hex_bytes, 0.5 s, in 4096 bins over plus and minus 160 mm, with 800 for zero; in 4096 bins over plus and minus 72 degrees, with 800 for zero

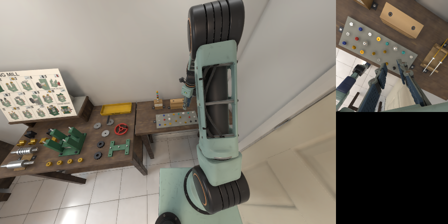R 131 591 523, 0 100 -1, 63 1 78, 30. Base. Camera 732, 0 79 62, 100 0 0

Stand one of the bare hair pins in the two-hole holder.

6D9DE8A8C8057FEB13C78800800800
